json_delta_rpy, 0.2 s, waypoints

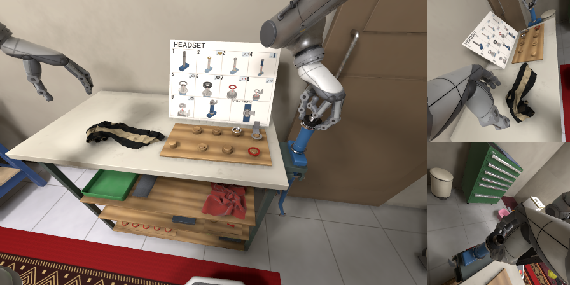R 543 -236 133, -1 0 -100, -80 -60 1, 38, tips 14 23 134, 27 77 136, 7 77 136, -11 47 60. L 554 481 177, 0 0 -100, -64 77 0, 81, tips 11 -2 134, 25 -100 136, 7 -100 135, -11 -100 131. Base. Head 5 42. Camera 137 9 391, 74 6 -67, 9 -100 0

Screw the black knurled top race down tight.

{"right": {"position": {"x": 1.3, "y": 0.1, "z": 1.3}, "rotation": {"roll": 0.3, "pitch": -0.2, "yaw": 0.4}, "grip": 0.23, "thumb": {"thumb_x": 0.5, "thumb_y": 17.5, "thumb_z": -4.0}, "index": {"index_x": -1.5, "index_y": -9.5, "index_z": -2.0}, "middle": {"middle_x": -0.5, "middle_y": -9.0, "middle_z": -3.0}, "ring": {"ring_x": 0.0, "ring_y": 0.1, "ring_z": 0.0}}, "left": {"position": {"x": 0.2, "y": 0.2, "z": -0.4}, "rotation": {"roll": -0.1, "pitch": 0.0, "yaw": 0.0}, "thumb": {"thumb_x": 0.0, "thumb_y": 1.0, "thumb_z": 0.1}, "index": {"index_x": -0.2, "index_y": 0.2, "index_z": -0.3}, "middle": {"middle_x": 0.0, "middle_y": -0.1, "middle_z": 0.0}, "ring": {"ring_x": 0.0, "ring_y": -0.1, "ring_z": 0.0}}, "base": {"forward": 0.1, "left": 0.1, "turn_left": 0.0}}
